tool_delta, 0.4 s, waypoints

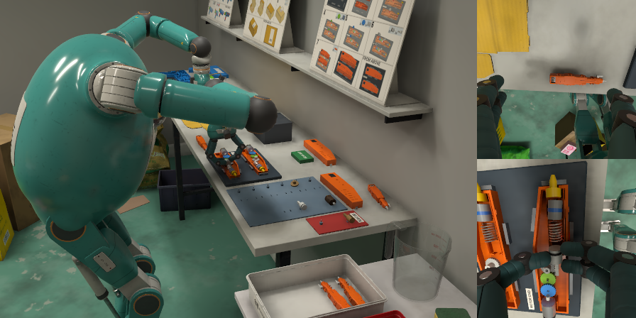R -46 631 1442, 13 99 -3, -94 11 -31, 10, tips 0 -15 129, 12 12 130, -12 12 130. L -137 555 1727, -1 100 0, 30 0 -95, 126, tips 0 75 145, 12 -74 147, -12 -74 147. Base. Camera 661, -1 39 92, 100 2 0

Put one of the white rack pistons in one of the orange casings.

R501501506500499501490t500504498i500498499m500498499 L499501499500501500500 B500500500
